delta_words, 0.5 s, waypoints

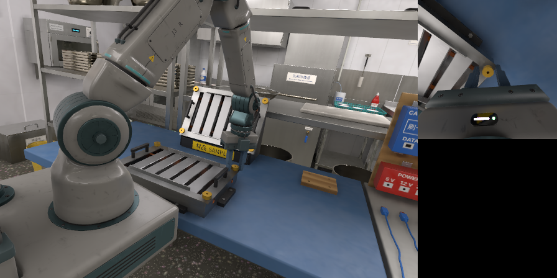R 124 338 724, 0 100 1, 95 0 30, 36. Base. Camera 1221, 3 32 95, 99 -11 0

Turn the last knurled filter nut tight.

R right 0 ccw 63 B500500500
